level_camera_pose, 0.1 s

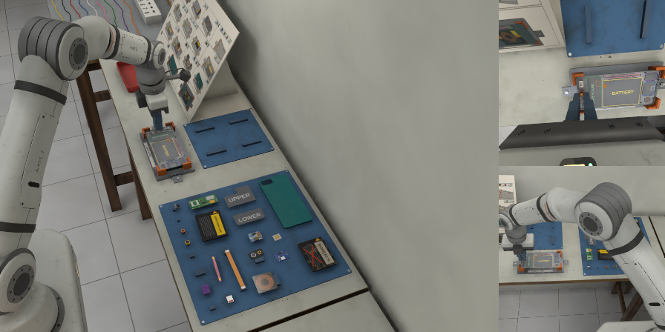R -233 922 1069, 0 100 0, 38 -1 -93, 7. Camera 965, 1 71 70, 100 -2 0
R442731517500600500538499407007

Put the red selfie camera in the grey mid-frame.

R442731517500600500538500407004
